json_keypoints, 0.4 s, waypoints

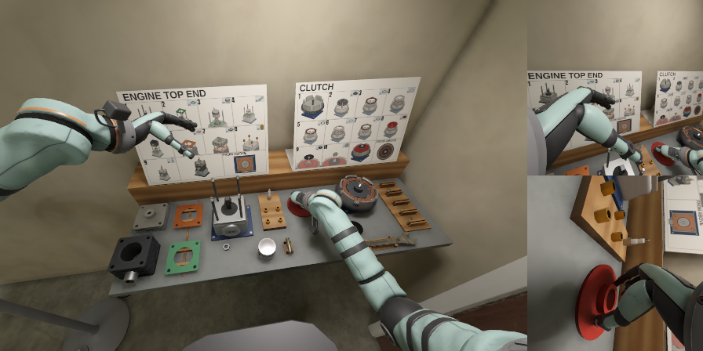R 538 -225 838, 40 -39 -83, 70 72 0, 40, tips 13 3 104, 13 75 105, 5 37 62. L 479 88 1195, 6 -78 -62, -100 -4 -4, 81, tips 13 10 103, 18 -89 104, 3 -89 105. Base. Camera 105 -12 1447, 69 -11 -71, -14 -99 1
{"right": {"points": [490.3, -177.3, 937.1, 517.6, -246.1, 838.1, 559.3, -203.2, 837.8], "thumb": [12.7, 3.4, 104.3], "index": [13.1, 74.8, 105.3], "middle": [5.4, 36.7, 62.3]}, "left": {"points": [472.1, 181.8, 1269.9, 428.8, 86.4, 1192.8, 529.2, 90.2, 1197.3], "thumb": [12.7, 10.3, 103.3], "index": [17.8, -89.0, 104.3], "middle": [3.4, -89.5, 105.3]}, "base": [0.0, 0.0, 0.000]}

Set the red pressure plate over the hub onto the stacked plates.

{"right": {"points": [489.8, -177.8, 936.3, 520.1, -243.6, 837.3, 555.7, -206.9, 837.0], "thumb": [12.7, 9.4, 104.3], "index": [13.1, 69.8, 105.3], "middle": [5.4, 36.9, 61.6]}, "left": {"points": [472.1, 182.1, 1270.0, 428.8, 86.8, 1192.8, 529.2, 90.6, 1197.3]}}
